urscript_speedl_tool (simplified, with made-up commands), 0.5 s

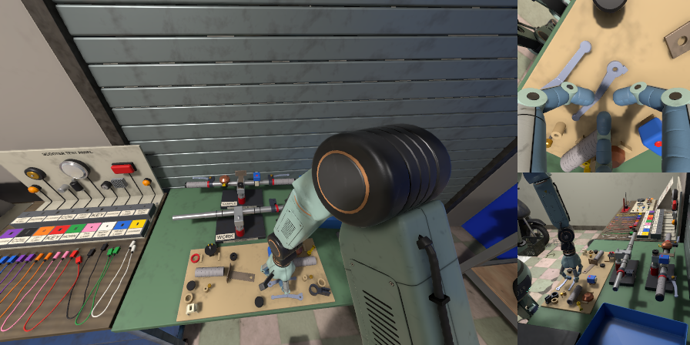R 74 708 243, 1 100 -2, -31 2 95, 25, tips 0 -20 133, 18 10 133, -17 10 133. Base. Camera 740, 0 64 77, 100 0 0

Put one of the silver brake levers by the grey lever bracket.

speedl(in_tool([0.001, -0.001, 0.040, 0.00, 0.00, 0.00]), a=5)
rq_move(211)
set_thumb([0.000, 0.000, 0.000])
set_index([0.000, 0.000, 0.000])
set_middle([0.000, 0.000, 0.000])
set_base([0.000, 0.000, 0.000])
